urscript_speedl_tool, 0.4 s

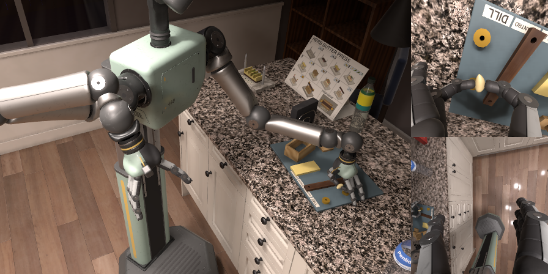R -102 736 672, 39 90 -18, -83 26 -49, 126, tips 0 -75 145, 23 74 147, 0 74 147, -23 74 147. L 546 1131 1075, 4 100 -1, -55 3 84, 14, tips 0 18 129, 23 -93 137, 0 -14 130, -23 -93 136. Base. Camera 1187, 1 63 77, 100 -1 0

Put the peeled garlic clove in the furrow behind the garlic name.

speedl(in_tool([-0.002, -0.001, -0.001, 0.00, 0.00, 0.00]), a=5) # right
rq_move(0) # right
set_thumb([0.000, 0.000, 0.000]) # right
set_index([0.000, 0.000, 0.000]) # right
set_middle([0.000, 0.000, 0.000]) # right
set_ring([0.000, 0.000, 0.000]) # right
speedl(in_tool([-0.162, 0.117, -0.062, 0.36, -0.30, 0.11]), a=5) # left
rq_move(233) # left
set_thumb([0.000, 0.000, 0.000]) # left
set_index([0.000, 0.000, 0.000]) # left
set_middle([0.000, 0.000, 0.000]) # left
set_ring([0.000, 0.000, 0.000]) # left
set_base([0.000, 0.000, 0.000])
